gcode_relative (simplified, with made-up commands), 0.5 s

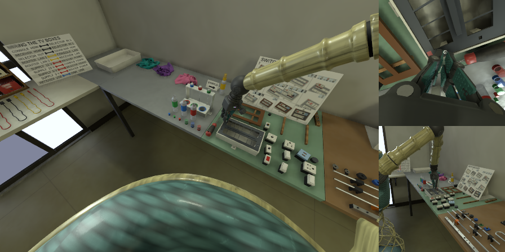R 681 -17 58, 10 9 -99, -59 81 1, 8. Base. Camera 123 24 602, 60 20 -77, 31 -95 0

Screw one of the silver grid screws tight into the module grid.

G91 G1 X0.7 Y-17.4 Z-0.6 A-0.5 B-0.4 C-59.3 S0.1
